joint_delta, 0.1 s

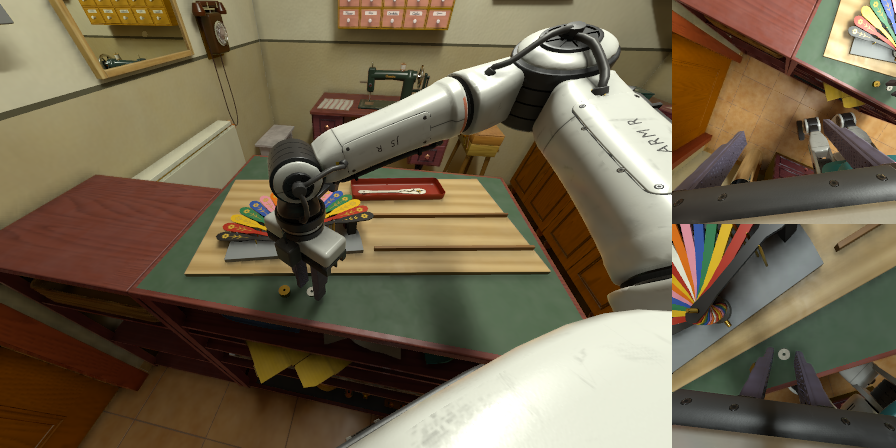R joints 108 28 -111 113 -79 73 -38, 388 -87 24, 0 0 -100, -88 -47 0, 34. L joints -16 133 41 98 -46 99 -147, 382 308 291, 0 0 -100, 0 -100 0, 128. Torso joints 317. Base. Head -24 44. Camera 145 -33 430, 66 -29 -69, -41 -91 0

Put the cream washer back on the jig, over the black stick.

R492499495500490493503500 B500500500 E501500
